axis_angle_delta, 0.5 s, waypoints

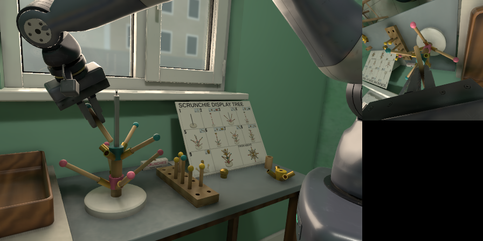R 614 110 253, 8 -55 -83, 43 77 -47, 11. Camera 178 499 357, 47 -87 -17, -87 -48 5

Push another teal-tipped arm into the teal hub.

position: 11.5 -4.4 -3.7; rotation: 0.29 0.40 0.87 19.8; gripper: 0.0
